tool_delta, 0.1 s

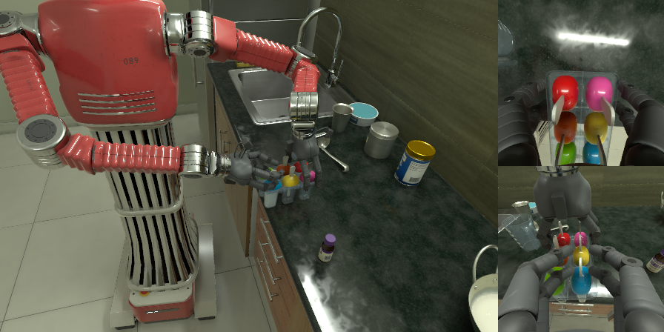R 89 583 657, 88 38 29, 31 1 -95, 23, tips 18 -20 146, 18 19 147, -18 19 147, -18 -19 147. L 183 632 716, 13 99 4, 33 0 -94, 97, tips 18 58 148, 18 -55 147, -18 -55 147, -18 57 147. Camera 1591, 2 65 76, 100 -3 0

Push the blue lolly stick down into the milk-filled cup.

R500500493500500500501t500500500i500500500m500500500r500499500 L500500500500500500485t500487501i500524500m500523500r500472500
